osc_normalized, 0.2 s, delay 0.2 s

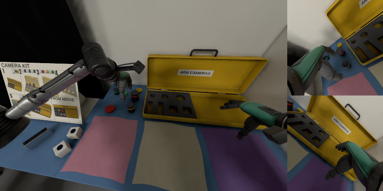R 438 -287 868, 21 5 -98, 96 15 21, 96, tips 15 -12 123, 21 106 124, 4 106 125, -13 107 122, -28 104 102. L 506 146 916, -2 -1 -100, -100 -1 2, 73, tips 15 -3 124, 23 -91 126, 6 -91 125, -10 -40 66, -22 -39 60. Base. Head 8 30. Camera 191 13 1207, 72 12 -69, 14 -99 -3

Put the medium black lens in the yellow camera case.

[0.000, 0.000, 0.000, 0.000, 0.000, 0.000, -1.00, 0.000, 0.000, 0.000, 0.000, 0.000, 0.000, 0.000, 0.000, 0.000, 0.000, 0.000, 0.000, 0.000, 0.000, 0.000, 0.046, -0.006, -0.151, 0.014, -0.009, 0.000, -0.28, 0.000, 0.000, 0.000, 0.000, 0.010, 0.000, 0.000, 0.007, 0.000, 0.000, 0.000, 0.000, 0.000, 0.000, 0.000, 0.000, 0.000, 0.000, 0.000, 0.000]
